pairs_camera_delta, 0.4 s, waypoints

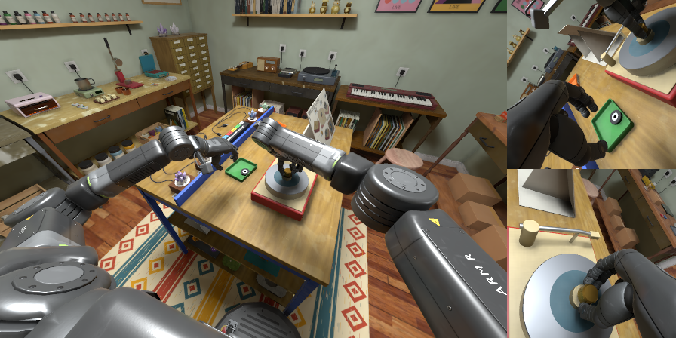R 130 9 646, 0 73 68, 92 -27 29, 24, tips 15 28 125, 23 67 126, 6 67 126, -10 40 66, -21 39 59. L -100 -23 636, 6 49 87, -75 59 -28, 44, tips 15 -17 124, 24 -77 125, 6 -76 125, -10 -40 66, -21 -39 60. Base. Camera 578, 0 -73 -68

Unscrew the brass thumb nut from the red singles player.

R: position x=+1 y=+0 z=-1 rotation rx=-0.1 ry=-10.8 rz=-10.1 grip=-18 thumb thumb_x=+1 thumb_y=+13 thumb_z=-3 index index_x=-1 index_y=-6 index_z=-1 middle middle_x=+0 middle_y=-7 middle_z=-2 ring ring_x=+0 ring_y=+0 ring_z=-3 little little_x=+0 little_y=+0 little_z=-2 | L: position x=+1 y=+0 z=+0 grip=+1 thumb thumb_x=+0 thumb_y=+1 thumb_z=+0 index index_x=+0 index_y=+0 index_z=+0 middle middle_x=+0 middle_y=+0 middle_z=+0 ring ring_x=+0 ring_y=+0 ring_z=+0 little little_x=+0 little_y=+0 little_z=+0 | base forward=+0 left=+0 turn_left=+0.0
